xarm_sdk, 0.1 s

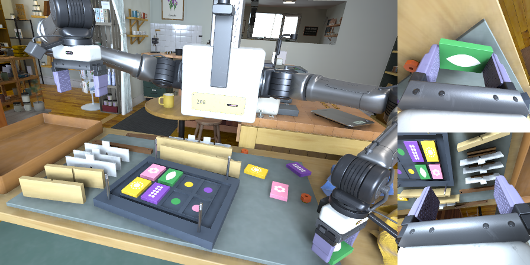R 460 -299 311, 0 0 -100, 0 -100 0, 94. L 532 333 45, 0 0 -100, 66 -75 0, 72. Base. Camera 967 102 454, -90 -17 -39, -21 98 6
right.set_servo_cartesian([459.7, -299.5, 311.3, 180.0, 0.0, 0.0])
right.set_gripper_position(850)
left.set_servo_cartesian([531.8, 332.6, 45.2, 179.9, 0.3, 41.3])
left.set_gripper_position(653)
base.move(0.0, 0.0, 0.0)

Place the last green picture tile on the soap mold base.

right.set_servo_cartesian([459.8, -299.4, 311.3, 180.0, 0.0, 0.0])
left.set_servo_cartesian([528.2, 304.6, 86.2, 179.9, 0.3, 44.3])
left.set_gripper_position(580)
